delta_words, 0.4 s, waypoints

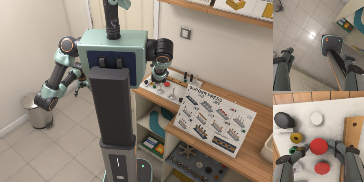R 146 1174 1451, 0 100 0, 63 0 78, 48, tips 0 -33 146, 12 32 147, -12 32 147. L -384 1077 1182, 0 100 0, 99 0 -12, 126, tips 0 75 145, 12 -74 147, -12 -74 147. Base. Camera 1203, -2 66 75, 100 3 0

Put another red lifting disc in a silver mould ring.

R right 0 close 18t500507499i500493499m500494499 L right 0 tipaway 0 B500500500
